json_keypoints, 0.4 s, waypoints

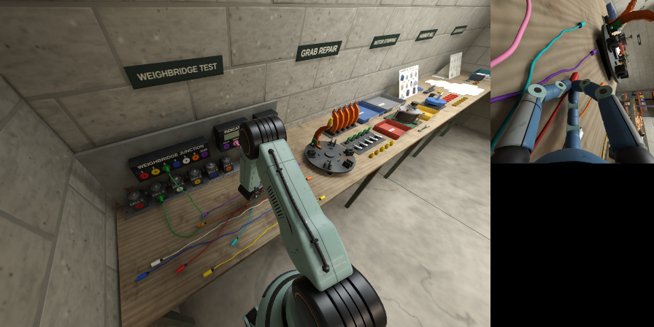R 465 -298 876, 23 -87 -43, -79 -42 44, 3, tips 0 -10 146, 6 3 146, -8 7 147. Base. Camera 40 167 1567, 62 -38 -69, -52 -85 0
{"arm": {"points": [438.1, -193.2, 927.2, 474.3, -293.4, 870.8, 456.4, -302.9, 880.7], "thumb": [0.0, -10.1, 146.4], "index": [6.2, 3.4, 145.8], "middle": [-8.0, 7.1, 146.7]}, "base": [0.0, 0.0, 0.000]}

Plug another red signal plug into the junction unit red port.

{"arm": {"points": [437.8, -193.9, 955.9, 473.0, -294.7, 900.3, 457.1, -303.2, 909.1], "thumb": [0.0, -7.1, 145.0], "index": [3.8, 2.4, 144.6], "middle": [-4.1, 2.7, 144.3]}, "base": [0.1, 0.0, 0.000]}
